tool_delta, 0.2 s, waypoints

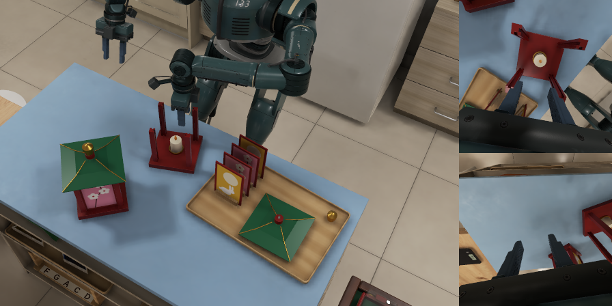R -342 1148 1284, -11 94 -33, 95 0 -32, 46. L -100 1156 1040, -2 100 -1, 19 2 98, 47. Base. Camera 1355, 3 79 61, 100 -3 0

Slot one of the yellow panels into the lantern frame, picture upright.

R500501500500500500500 L414488457499499521500 B500500500
